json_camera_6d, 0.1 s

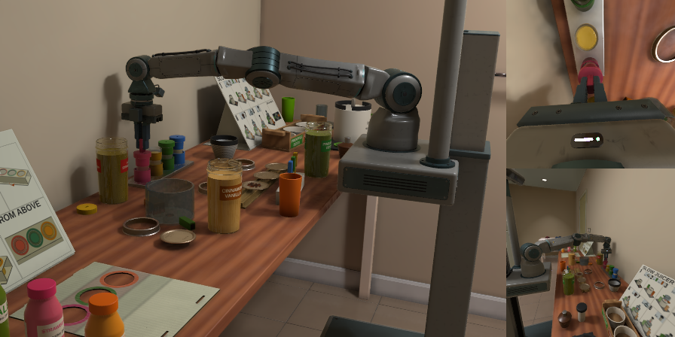R -325 -70 1814, -3 96 28, 93 13 -34, 11. Base. Camera 569, 3 -96 -28
{"arm": {"position": [-0.325, -0.070, 1.814], "rotation": [0.368, -0.250, 0.896, 0.929, 0.134, -0.344], "gripper": 0.011}, "base": [0.000, 0.000, 0.000]}

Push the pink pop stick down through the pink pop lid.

{"arm": {"position": [-0.325, -0.067, 1.816], "rotation": [0.368, -0.249, 0.896, 0.929, 0.133, -0.344], "gripper": 0.000}, "base": [0.000, 0.000, 0.000]}
